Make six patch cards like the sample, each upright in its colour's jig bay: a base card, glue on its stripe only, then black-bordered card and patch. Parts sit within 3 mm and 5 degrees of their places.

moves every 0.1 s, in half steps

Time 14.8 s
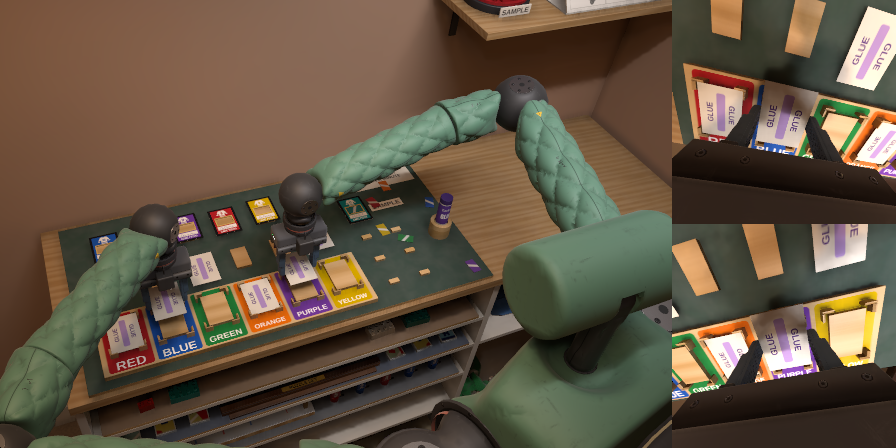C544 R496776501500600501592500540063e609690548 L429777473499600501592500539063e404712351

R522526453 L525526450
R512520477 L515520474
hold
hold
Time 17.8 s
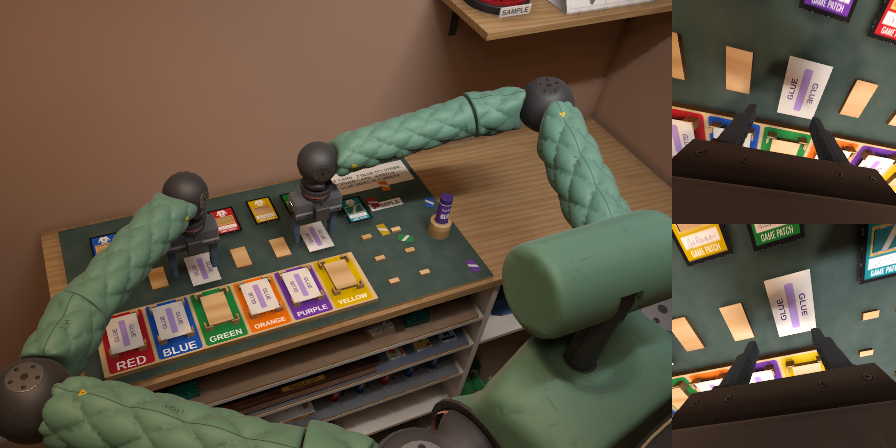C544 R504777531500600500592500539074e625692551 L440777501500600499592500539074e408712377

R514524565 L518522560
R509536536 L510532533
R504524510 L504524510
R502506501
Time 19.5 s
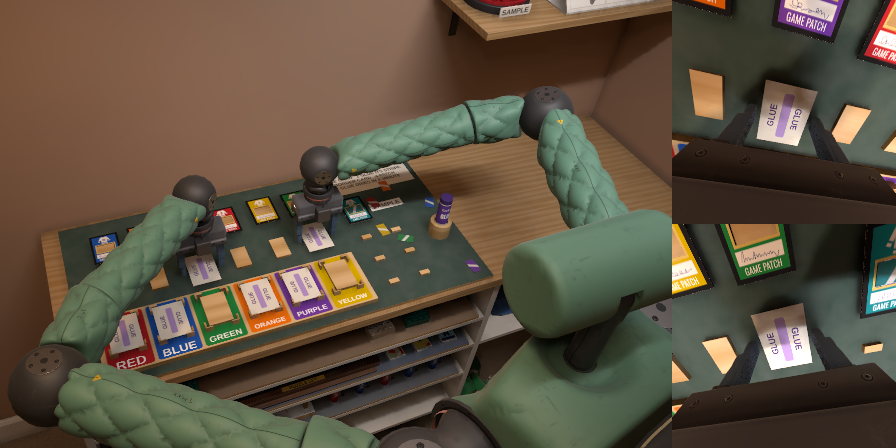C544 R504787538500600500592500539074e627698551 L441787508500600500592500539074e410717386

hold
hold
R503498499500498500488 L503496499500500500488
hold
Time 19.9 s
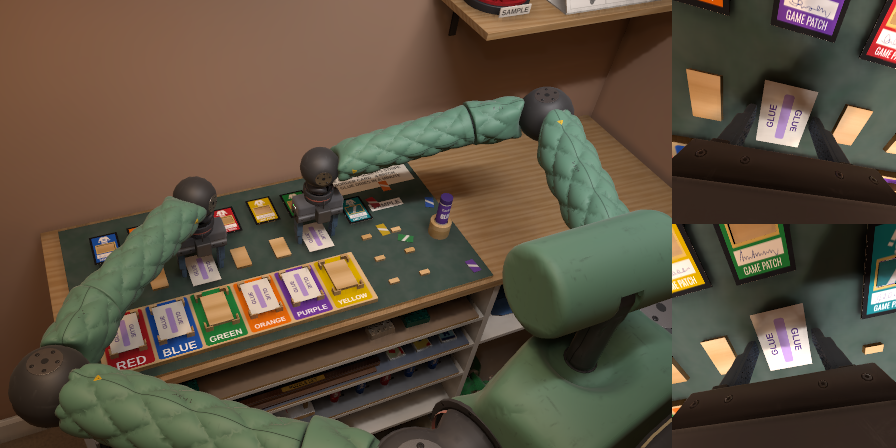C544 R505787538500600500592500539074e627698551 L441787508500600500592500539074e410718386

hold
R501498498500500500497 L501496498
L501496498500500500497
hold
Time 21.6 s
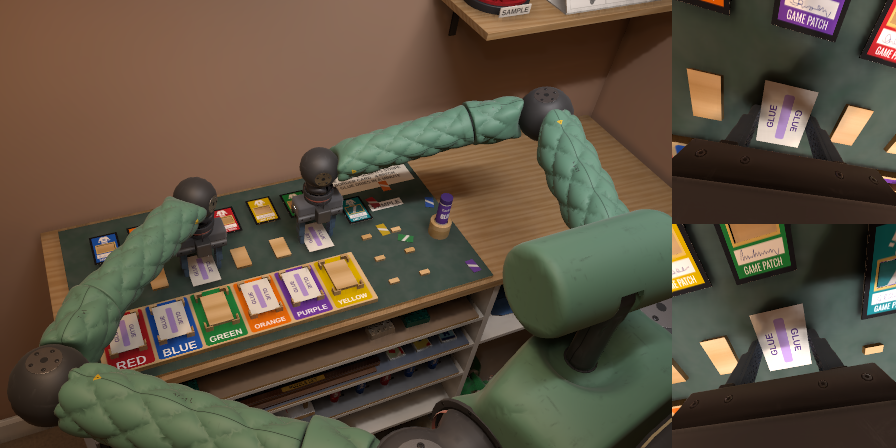C544 R505787538500600500592500540063e626698551 L441787508500600500592500539063e410717386

R503476497 L503474497
R507454488e501480498 L510450482
R513440473 L516436461
R524450447 L526450433
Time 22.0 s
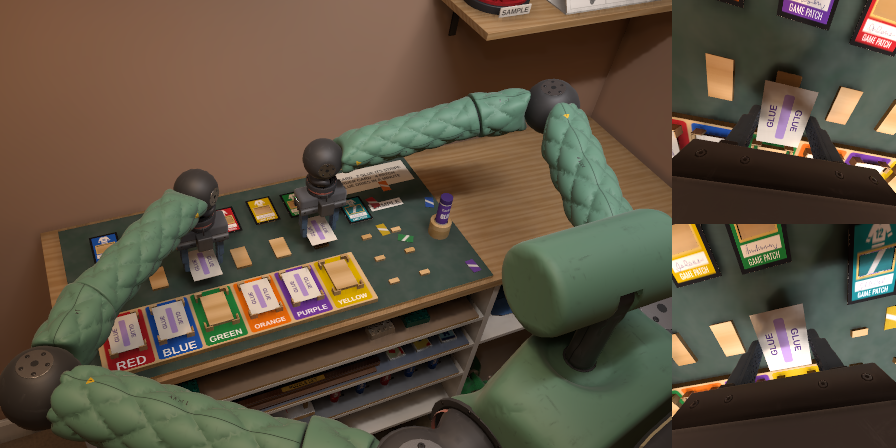C544 R506779536500600500592500539063e628693551 L443779505500600501592500539063e409713382

R535474428 L536478409
R538492420 L539496402e487500438
R539498419 L540502406
R539502417e500502500 L531516426
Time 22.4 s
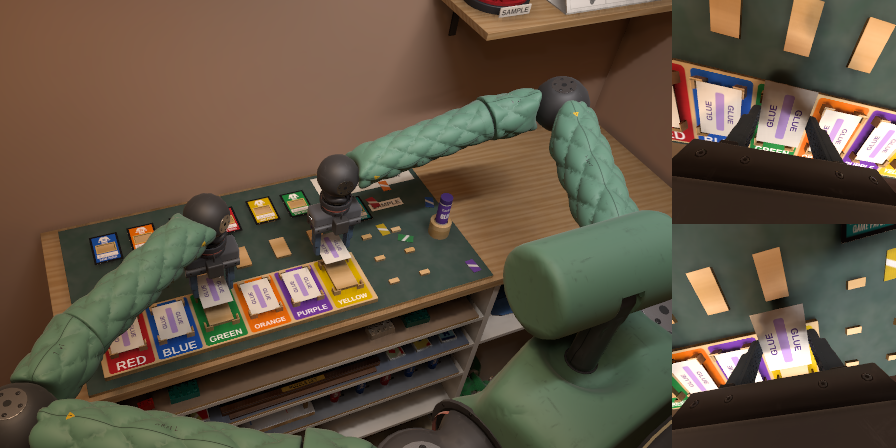C544 R515776517500600501592500539063e633691551 L452777482499600501592500539063e406712366

R537504422e502500501 L521528450
R529514443e497508501 L513520475
R519524465
R510518482
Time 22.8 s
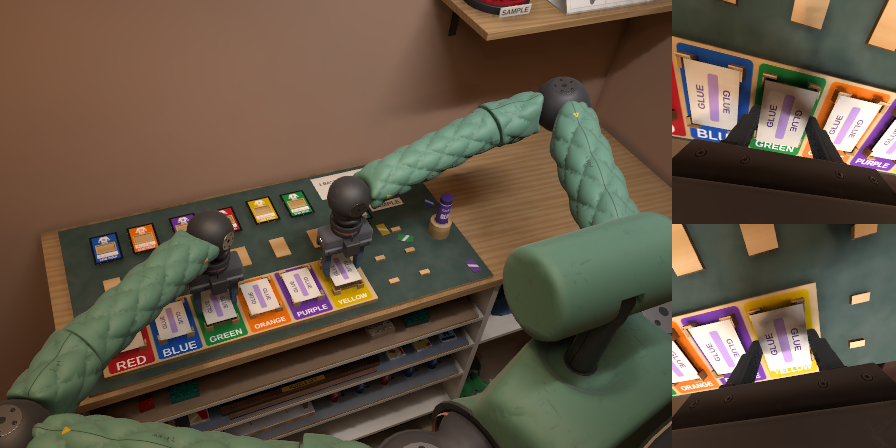C544 R520780506500600500592500540063e633692551 L453781478500600500592500539063e405714361

hold
R503498499
hold
R503498499
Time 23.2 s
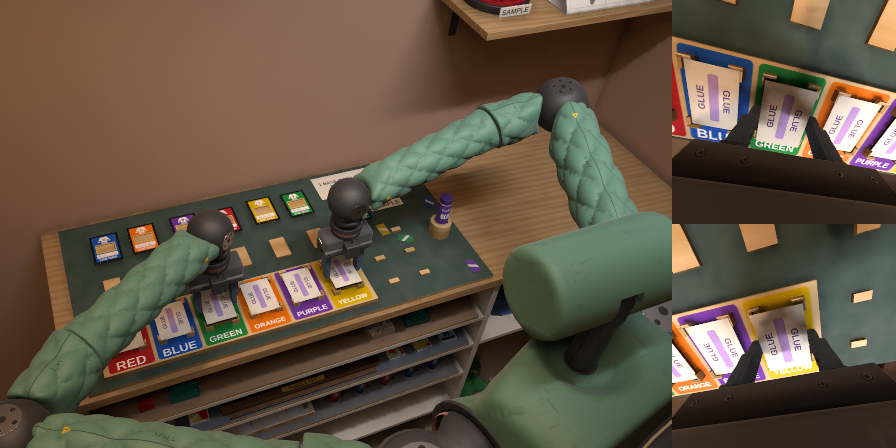C544 R520780505500600500592500540063e633692551 L453781478500600500592500539063e405714361

R502504501 L503502499
R502508501 L503508499
R503508499 L502508501
R503506499 L502506501
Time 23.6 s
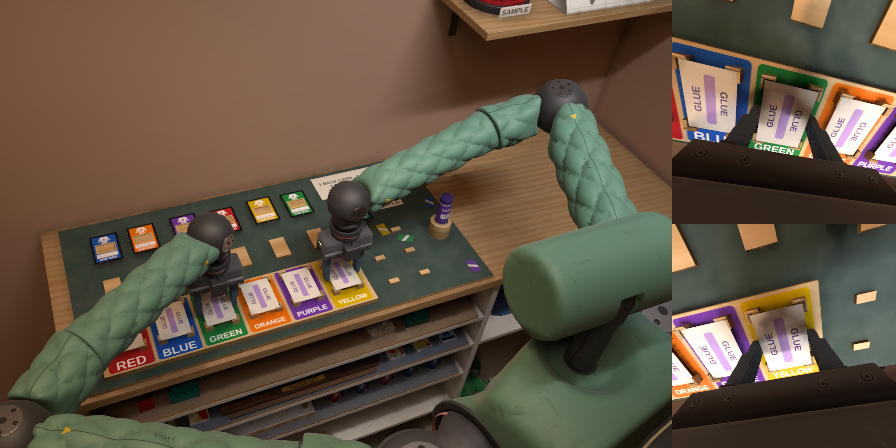C544 R520782505500600500592500540063e632693551 L453782478500600500592500539063e405715361

R503506499 L503504499
R503504499500500500510 L503502499500498500510
R503502499500500500507 L503500499500498500507
L503498499
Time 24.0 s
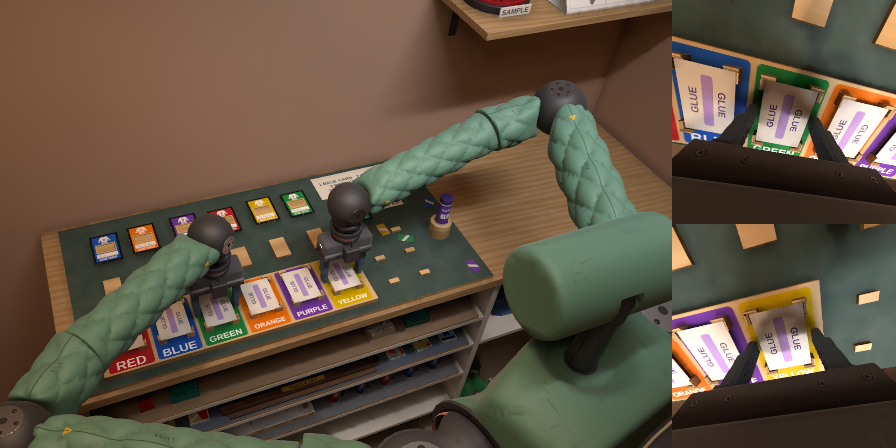C544 R520783505501600500592500539072e632694551 L453784478500600500592500540073e405715361

hold
hold
hold
hold
hold
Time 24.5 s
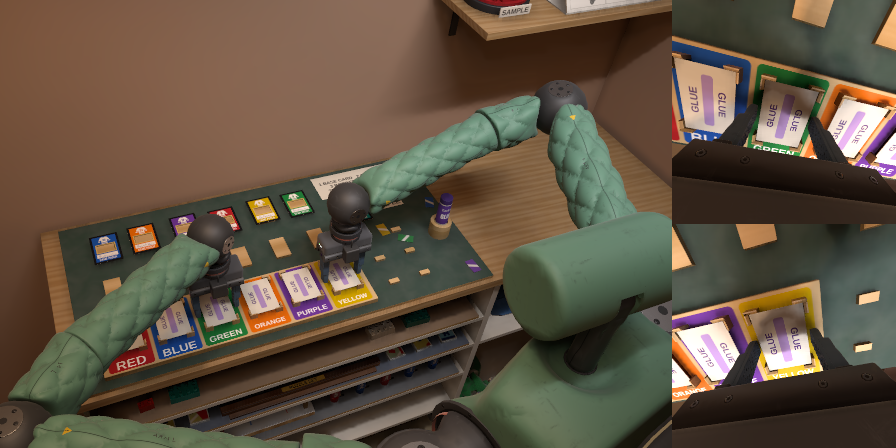C544 R520783505501600500592500540070e632694551 L453784478500600500592500540072e405715361

hold
hold
R503488499 L503486499
R503474499500502500500 L500476504
R504450502500512500500 L491466527500502500500
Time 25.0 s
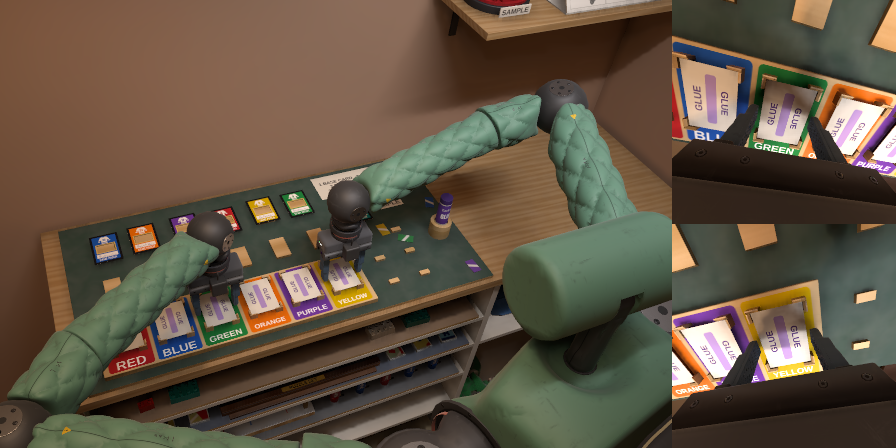C544 R520781505501600500592500539070e633693551 L453781478500600500592500540070e405714361

R504430502500522500480e510468498 L480462552500502500504e509484551
R506422502499530502500e509464495 L470472576
R509420504500534500500e513464495 L464488591499502502500
R516424509500536500500e520468493 L462498595
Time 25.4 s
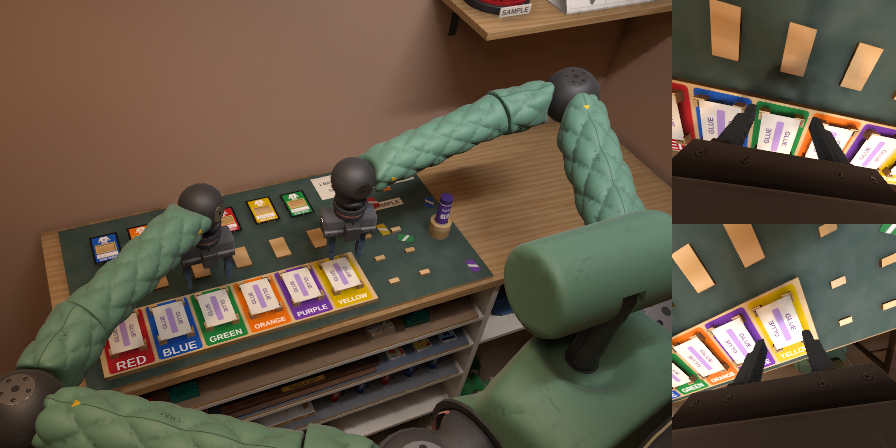C544 R521765506500600500598500519050e636684550 L447776493500600500592500538074e407711374

R521428513500536500500 L460496594500502500500
R538444523500536500500 L460494596502502501500
R554466531500536500500 L460496594502502501500
R562484539500536500500 L462496595
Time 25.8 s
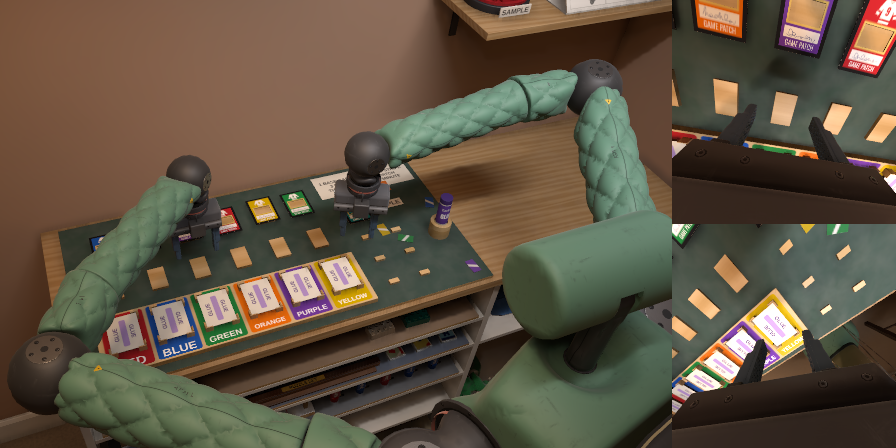C544 R528754511500600500600500492050e647679548 L438776514501600500593500537074e411712390

R566494545500538500500e570508495 L461496597501502503500
R566500545500538500500e570508493 L461500597501504503500
R565498542500536500500e568512492 L462504590
R565498542500536500500e565516490 L470520566
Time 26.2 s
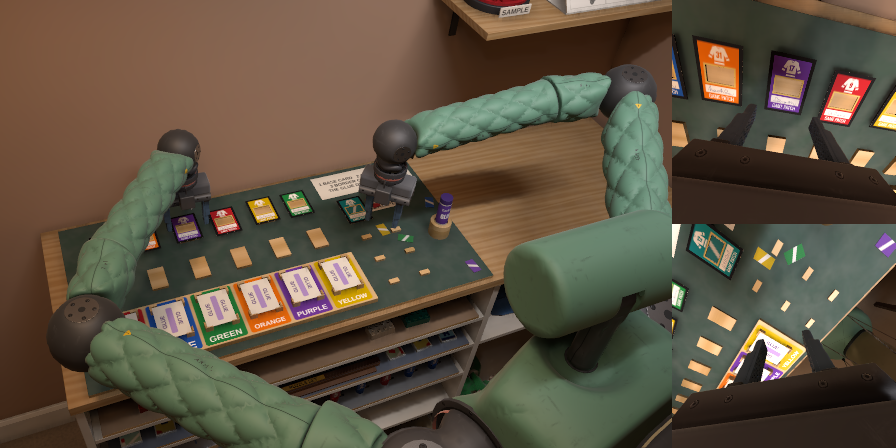C544 R540754520500600500594500467050e665680546 L430777533500600499594500535074e419713408

R563496542500536500500e566516489 L482532538
R562496539501536498500e559518488 L490524513
R564496540501536498500e558516485
R565496542500536500500e562516483 L499498497
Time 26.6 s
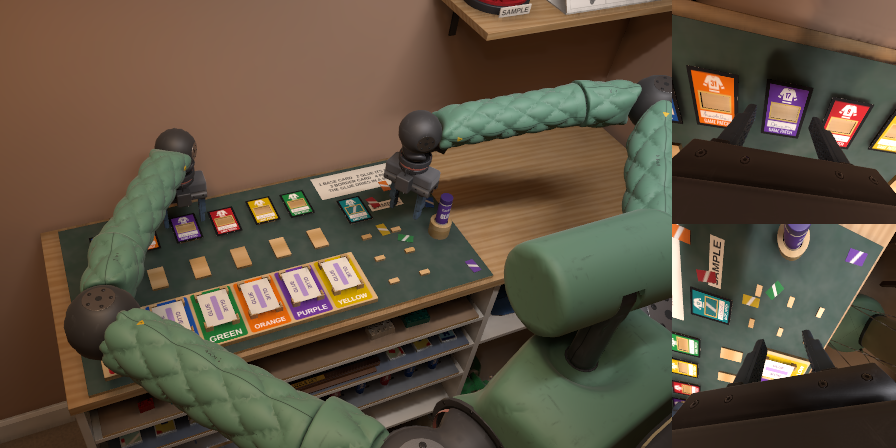C544 R554754530500600499582500443050e681683543 L427782540500600500594500535074e422715413

R565496542500536500500
R563498542501536498500
R561498541501536498500
R561498541502536501500
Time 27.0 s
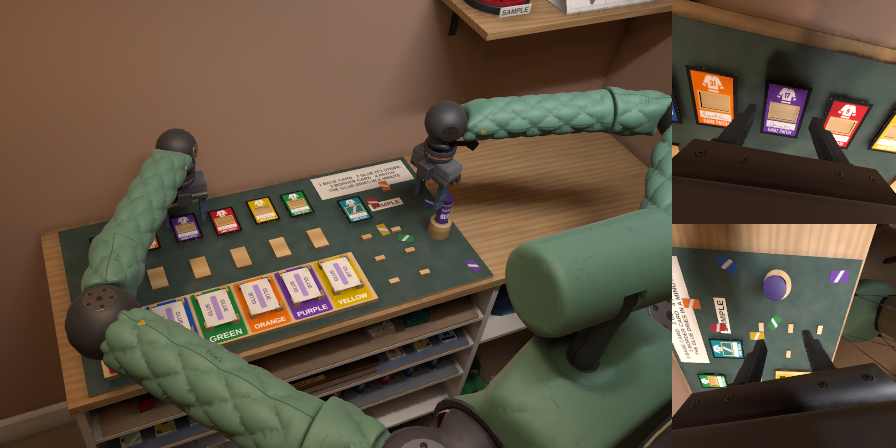C544 R570754541500600499561500420050e696687537 L427782541500600500594500535074e422715413

R561498541502536501500e546514478
R549500534501530498500
R537504524501524498500
R519504510
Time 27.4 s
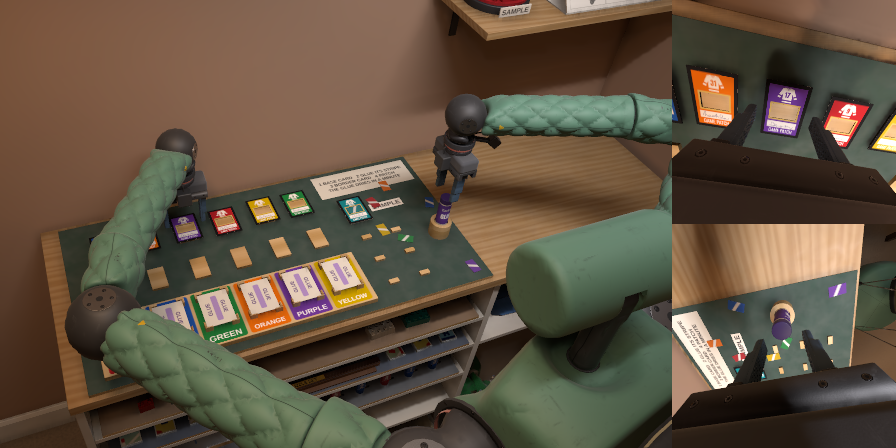C544 R581754548500600500541500409050e706690532 L427782540500600500594500535074e422715413

R506500502500504500500
hold
hold
R500496496
hold
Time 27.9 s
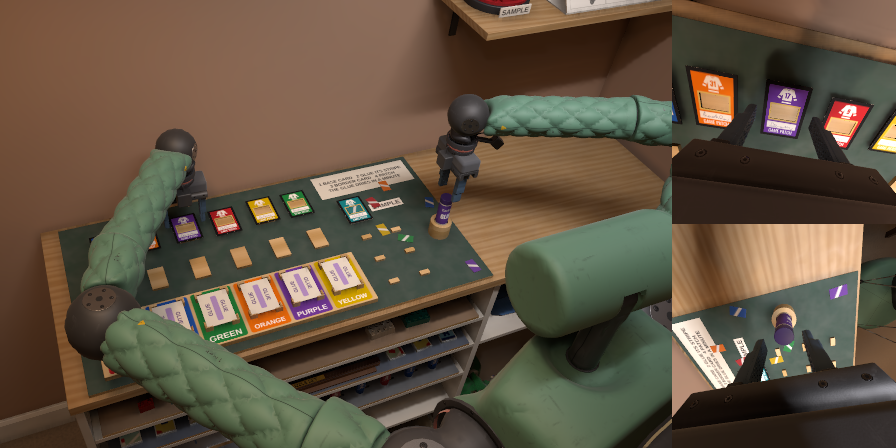C544 R582755549500600500539500408050e707691532 L427782540500600500594500535074e422715413

R500496496 L500496496
R498494495 L498496495
hold
R498496495
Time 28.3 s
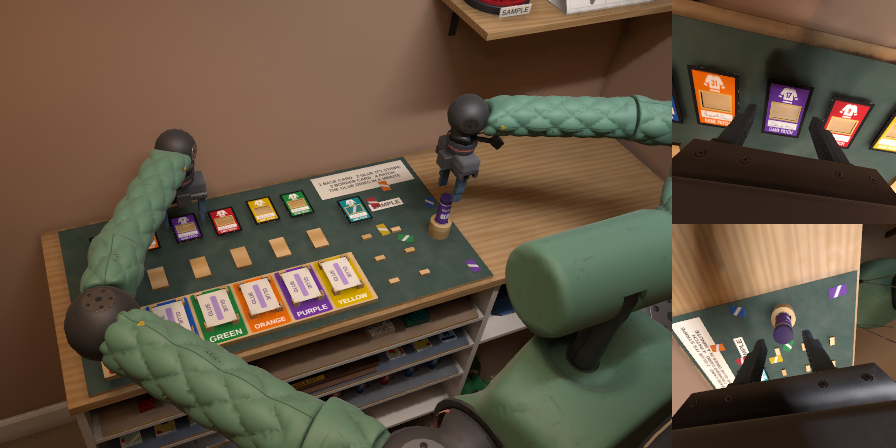C544 R581755549500600500539500408050e707691532 L426782540500600500594500535074e422715413

hold
hold
R501520498
R500546500
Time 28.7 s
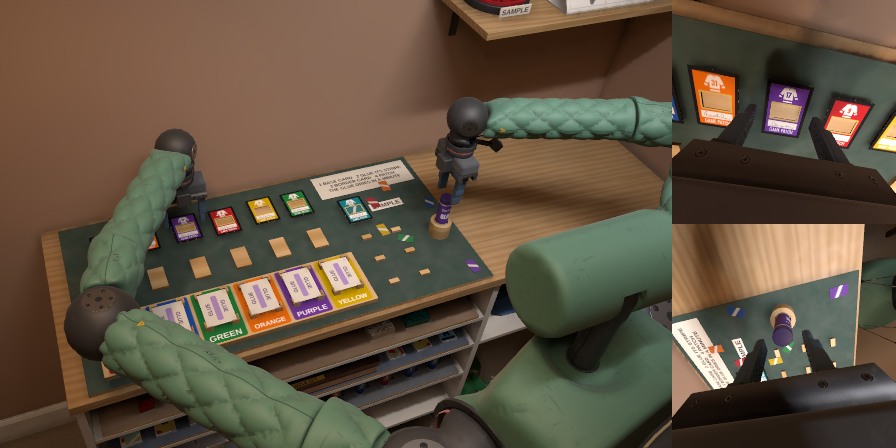C544 R581758549500600500539500408050e707691532 L426782540500600500594500535074e422715413

R498564499 L502508496500496500500
R499570497e481518514 L503518497500492500500
R499566497e479510513 L503522497
R500554496e482512512 L502516496501498498500
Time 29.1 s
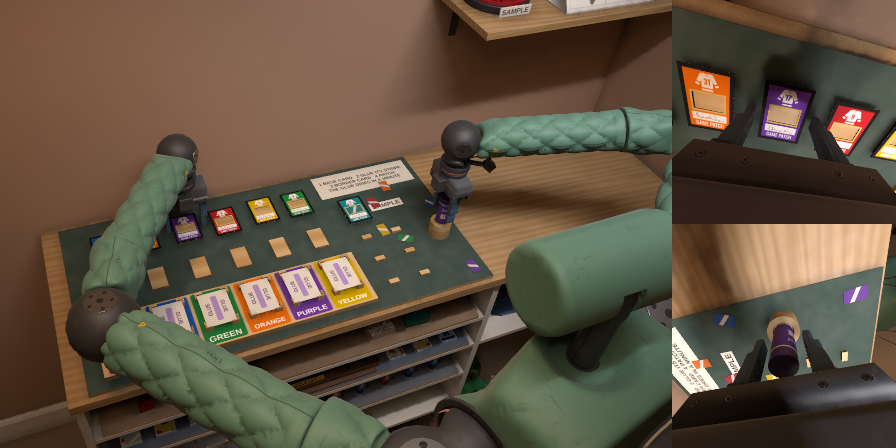C544 R581773549500600500539500408050e705695534 L427786540500600500592500539074e422717413

R502530496 L500508496
hold
hold
R499496497500500500471 L502498496500500500488
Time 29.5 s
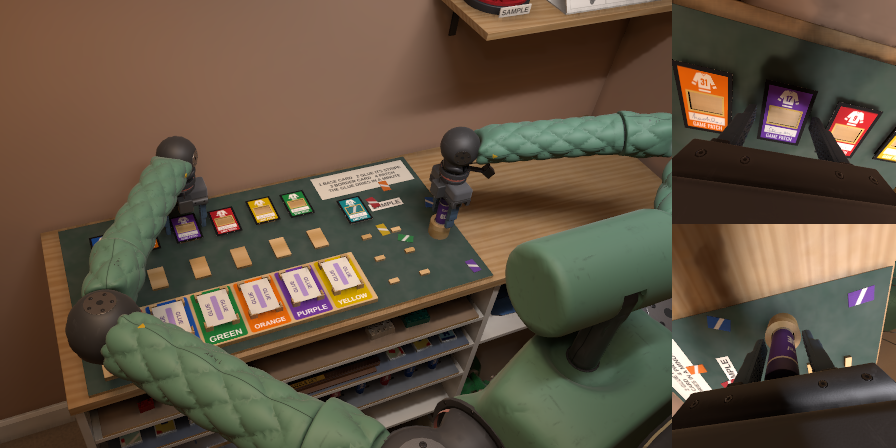C544 R581776549500600500539500408050e705696534 L427786540500600500592500539074e422718413

hold
L499498497
hold
L499496497500500500497
L501496498
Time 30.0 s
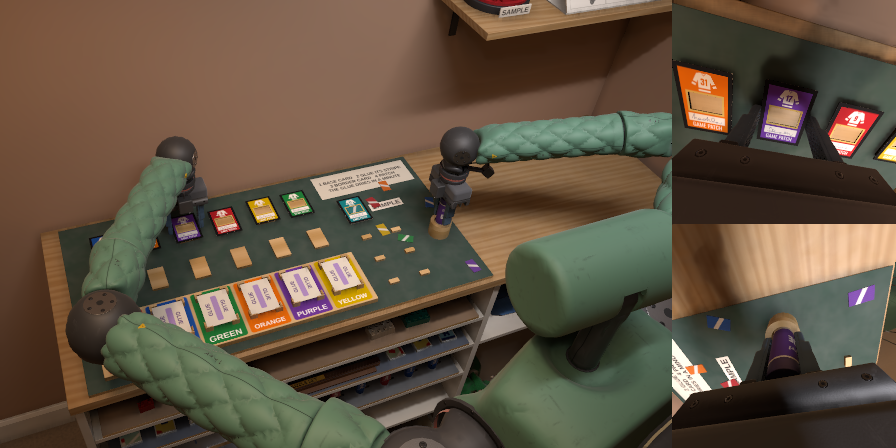C544 R581776549500600500539500408029e705696534 L427787540500600500592500539063e422718413

L501496498500500500496
L501498498502500501508
hold
L500498496500500500500
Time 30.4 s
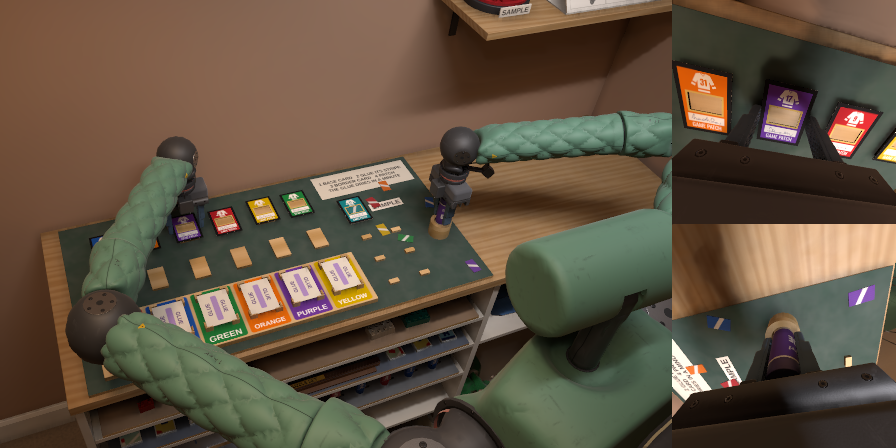C544 R581776549500600500539500408029e705696534 L427787540500600500592500539063e422718413

hold
L499496497
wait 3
R499482497 L501488498
R501466498 L503476497
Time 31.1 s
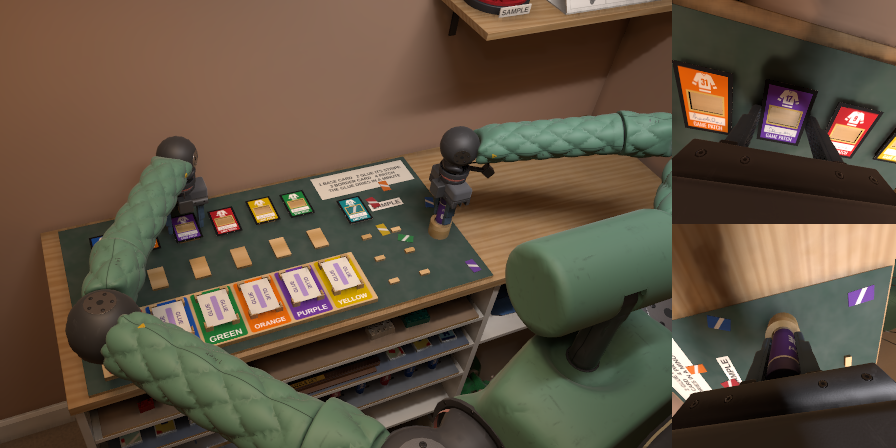C544 R581775549500600500539500408029e705696534 L427786540500600500592500539063e422717413

R501450498 L515450491
R495444491 L529434482
R468454473 L556448469
R437470454e430472533 L577476461
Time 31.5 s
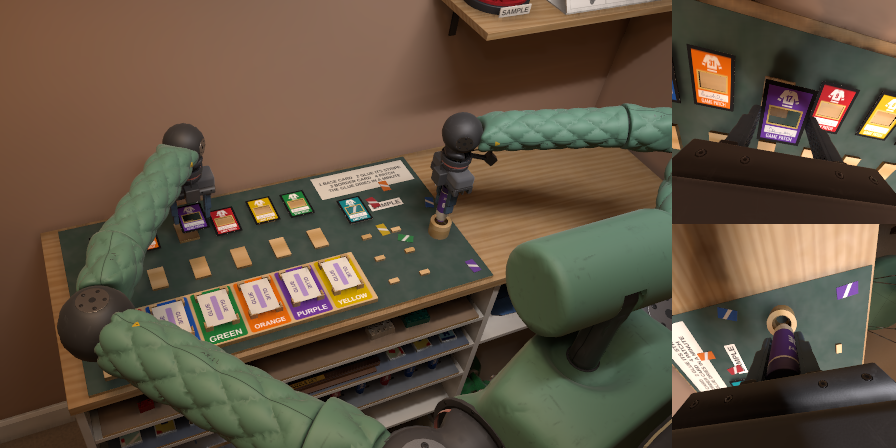C544 R579765547499600500539500408029e704693534 L434775537500600500592500539063e420713410

R417488439499500497500e404466542 L574496464
R410494436 L557500472e501498503
R409496433 L531498483e504500510
R411496432497500501500
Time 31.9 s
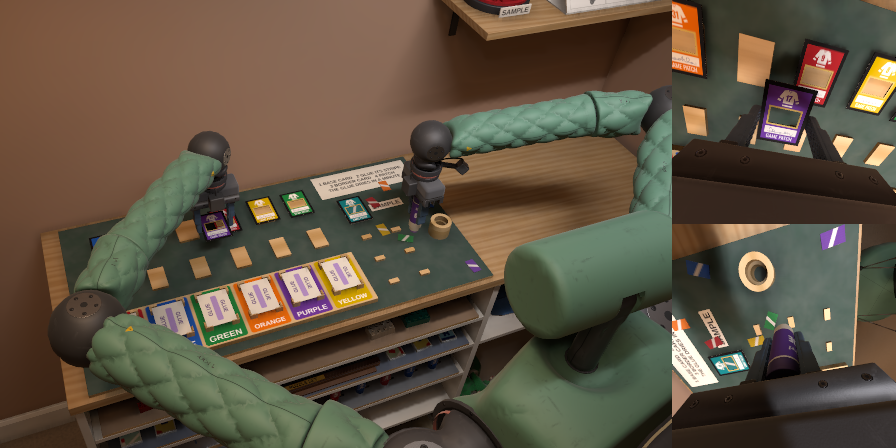C544 R560764534501600499539499408029e684687542 L446775531500600500592500539063e419711407

R409496432e388484533
R408496431e379480529
R408496431498500499500e377484524
R409498432e376494517
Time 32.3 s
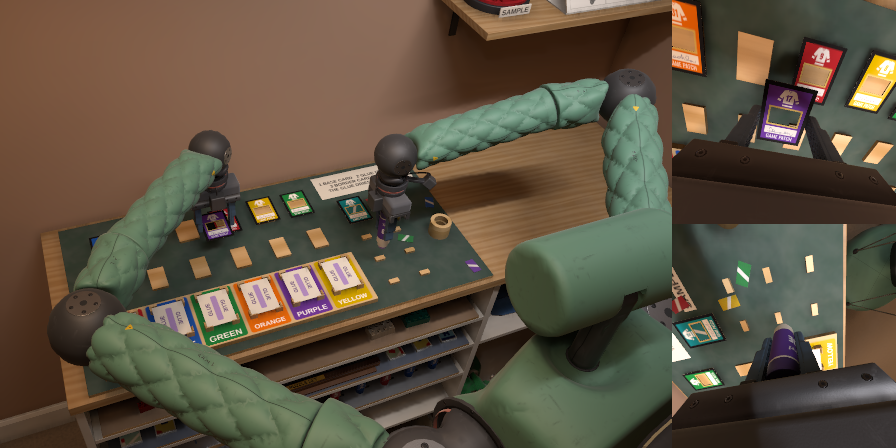C544 R540764519501600498539497408029e660682548 L447775531500600500592500539063e419710407

R411496434e382494511
R409496432e382496507 L501496498
R411496432497500501500e380502502
R411496432e378504496
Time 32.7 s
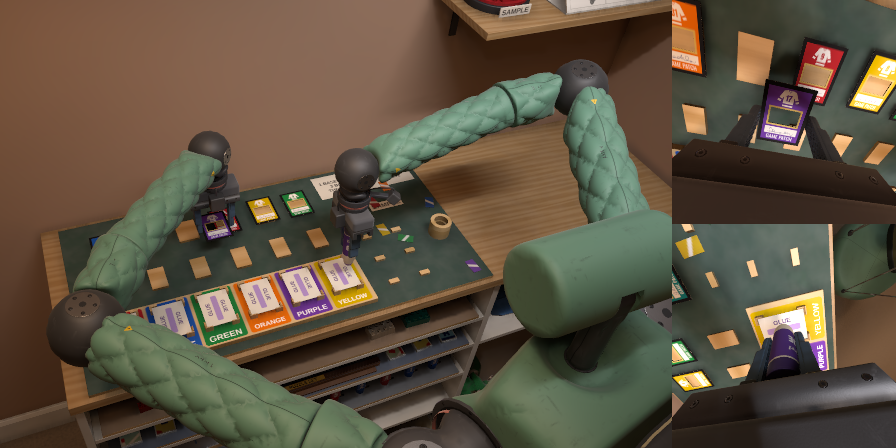C544 R520764505502600496539496408029e635680549 L446775531500600500592500539063e419711407

R411496434e382504492
R414502436498500499500e384506486
R433516448
R458526467
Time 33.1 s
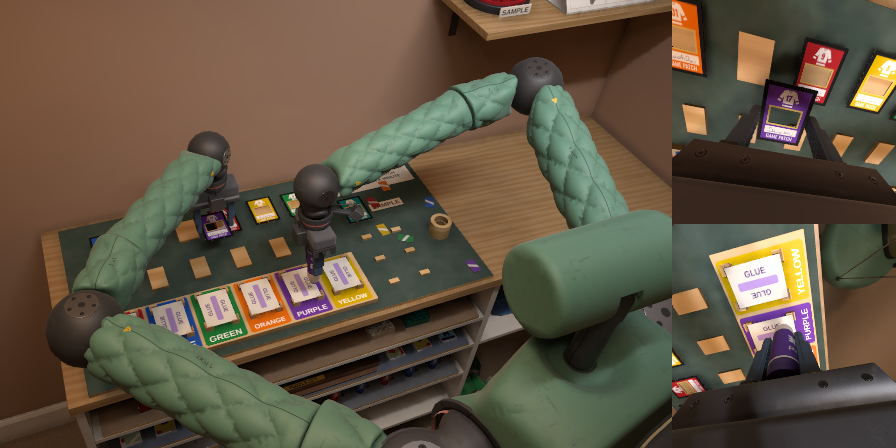C544 R502765492503600495539495408029e612679546 L446775531500600500592500539063e419711407

R481518483
R498504495499500502500
hold
hold
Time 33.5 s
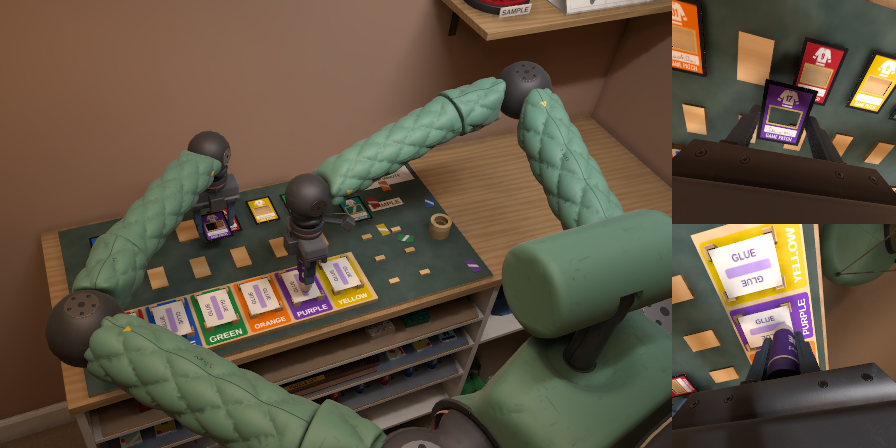C544 R500768490502600495539495408029e609681546 L446775531500600500592500539063e418711407

hold
hold
R504498502 L502498501
R505498504 L504498502
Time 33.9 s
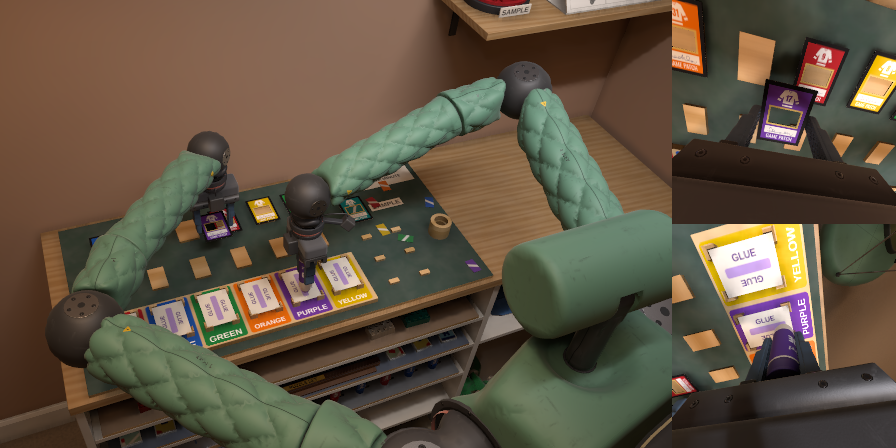C544 R500768490502600495539495408029e609681546 L446775531500600500592500539063e419711407

hold
R502498501
hold
hold
R503504499
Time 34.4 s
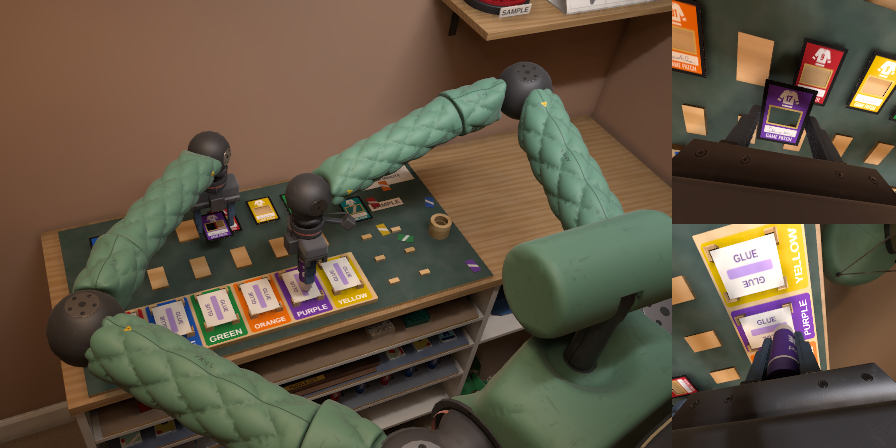C544 R500768490502600495539495408029e609681546 L446775531500600500592500539063e419711407

R503512499
R503514499
R500512500
R500506500
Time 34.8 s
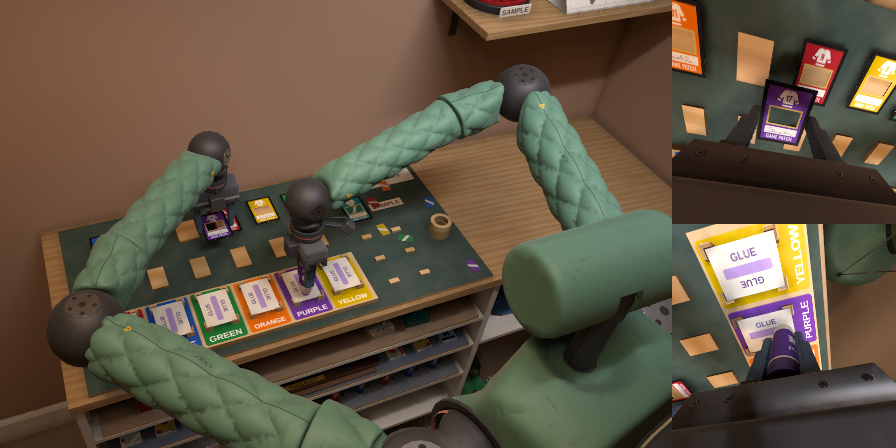C544 R500772491502600495539495408029e608683546 L446775531500600500592500539063e419711407

hold
R503502499
hold
hold
R500502504
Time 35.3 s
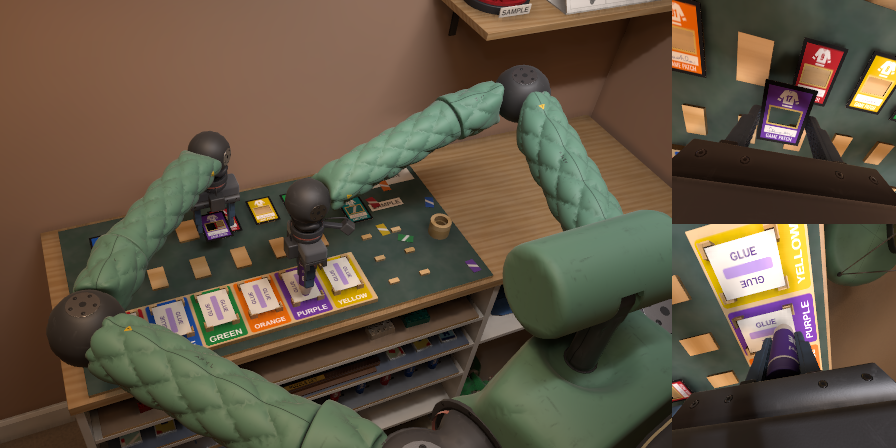C544 R500772491502600495539495408029e608683546 L446775531500600500592500539063e419711407

R498500510
R495500517
R493500521
R492500525
